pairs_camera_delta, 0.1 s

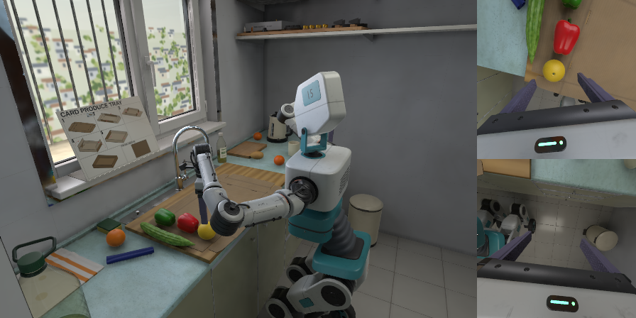R 521 -94 1683, 3 93 37, 52 -33 79, 128. L -123 214 1150, 4 93 38, 11 -38 92, 108. Base. Camera 761, -3 -93 -37

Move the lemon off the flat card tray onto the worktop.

R: position x=+0 y=+0 z=+0 | L: position x=-5 y=+10 z=-4 rotation rx=-0.4 ry=-0.6 rz=-0.1 grip=-1
